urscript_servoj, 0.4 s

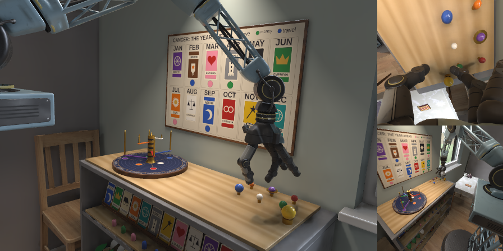R joints 25 56 -21 87 27 42 -27, 645 -470 1006, 0 1 -100, 86 -51 -1, 48, tips 0 -37 176, 30 125 156, 0 34 178, -30 123 158. Torso joints 717. Camera -181 -782 1301, 80 58 -16, 59 -80 5
servoj([0.4356, 0.9809, -0.3684, 1.5203, 0.4671, 0.7365, -0.4722])
rq_move(175)
set_thumb([0.000, -0.037, 0.176])
set_index([0.030, 0.125, 0.156])
set_middle([0.000, 0.034, 0.178])
set_ring([-0.030, 0.123, 0.158])
set_torso([0.717])

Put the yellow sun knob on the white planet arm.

servoj([0.5739, 1.0519, -0.3233, 1.3679, 0.4011, 0.7866, -0.7437])
rq_move(174)
set_index([0.030, 0.124, 0.157])
set_middle([0.000, 0.035, 0.178])
set_ring([-0.030, 0.125, 0.156])
